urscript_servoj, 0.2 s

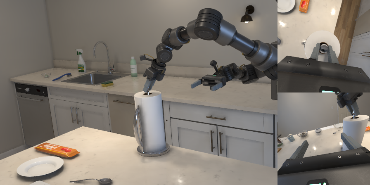R joints 64 -6 -76 98 -18 -19 -113, 412 314 1220, 7 99 -10, 100 -7 1, 110. L joints -33 134 22 97 -41 9 -41, 618 487 1238, 53 4 -85, 7 -100 -1, 26. Torso joints 846. Camera -540 1865 1670, 64 -73 -24, -76 -64 -9
servoj([1.1240, -0.0966, -1.3212, 1.7111, -0.3200, -0.3400, -1.9678]) # right
rq_move(0) # right
servoj([-0.5797, 2.3351, 0.3788, 1.6996, -0.7109, 0.1644, -0.7186]) # left
rq_move(194) # left
set_torso([0.846])

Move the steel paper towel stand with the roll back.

servoj([1.1242, -0.0976, -1.3213, 1.7077, -0.3200, -0.3377, -1.9681]) # right
servoj([-0.5854, 2.3340, 0.3786, 1.6909, -0.7082, 0.1743, -0.7213]) # left
rq_move(117) # left
